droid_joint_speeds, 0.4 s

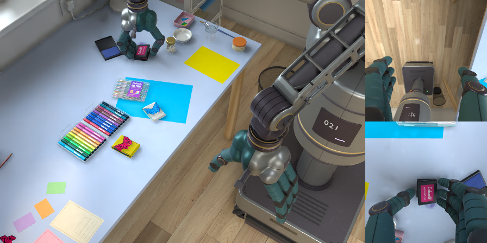R joints 63 37 -22 90 15 37 -24, 177 -889 769, 0 1 -100, 43 -90 -1, 71, tips 0 -50 232, 37 49 234, 0 49 234, -37 49 234. L joints -47 48 -25 93 1 51 117, 640 -130 986, 0 0 -100, 0 -100 0, 202, tips 0 120 232, 37 -117 234, 0 -117 234, -37 -117 234. Torso joints 74. Camera 1216 7 2005, -51 -33 -79, -56 83 1

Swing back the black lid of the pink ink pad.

[0.00, 0.00, 0.00, 0.01, 0.00, -0.02, 0.00, 0.73, 0.000, 0.024, 0.000, 0.000, -0.024, 0.000, 0.000, -0.027, 0.000, 0.000, -0.026, 0.000, 0.00, 0.00, 0.00, 0.00, 0.00, 0.00, 0.00, 0.00, 0.000, 0.000, 0.000, 0.000, 0.000, 0.000, 0.000, 0.000, 0.000, 0.000, 0.000, 0.000, 0.000]
